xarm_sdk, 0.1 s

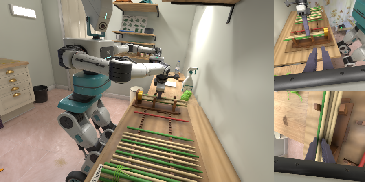R 513 43 104, 2 51 -86, 0 -86 -51, 17. L 441 282 217, -2 -82 -58, -100 3 0, 16. Base. Camera 495 -810 467, -16 91 -38, 98 20 8
right.set_servo_cartesian([513.3, 43.0, 104.0, -149.4, -1.2, -0.5])
right.set_gripper_position(110)
left.set_servo_cartesian([441.0, 282.4, 217.1, 179.9, -54.8, -91.3])
left.set_gripper_position(106)
base.move(0.0, 0.0, 0.0)

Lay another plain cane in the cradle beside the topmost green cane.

right.set_servo_cartesian([511.7, 27.5, 117.2, -151.1, -0.6, -0.4])
right.set_gripper_position(176)
left.set_servo_cartesian([440.8, 282.2, 217.3, 179.8, -54.8, -91.3])
base.move(-0.1, 0.0, 0.0)
